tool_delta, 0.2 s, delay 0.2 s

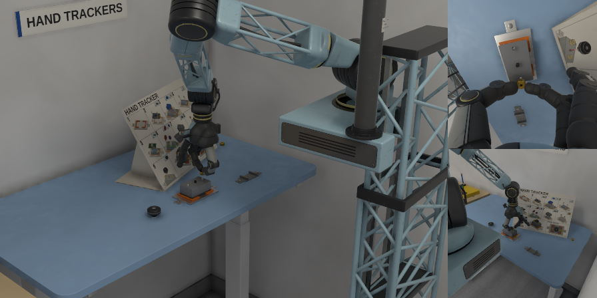R -71 866 1951, -2 100 3, -55 -3 84, 11, tips 0 -20 159, 30 95 176, 0 14 160, -30 108 170. Base. Camera 1791, 0 38 93, 100 0 0

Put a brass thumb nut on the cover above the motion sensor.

R501499510500500500489t500507497m500489494r500500500
